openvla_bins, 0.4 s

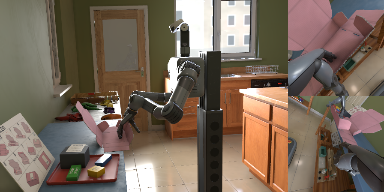R -105 224 2169, 2 99 15, -44 14 -89, 0, tips 36 81 87, 33 142 96, 6 41 65, -13 37 59. L -92 239 1768, 28 95 13, 96 -26 -11, 96, tips 17 13 122, 29 -107 123, 6 -107 125, -18 -107 121. Base. Camera 1351, -4 -99 -16

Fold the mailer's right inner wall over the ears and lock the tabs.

117 151 116 119 141 134 0 128 128 128 128 128 128 128 128 128 128 128 128 128 128 128 128 128 128 255 128 128 128 128 128 128 128 128 128 128 128 128 128 128 128
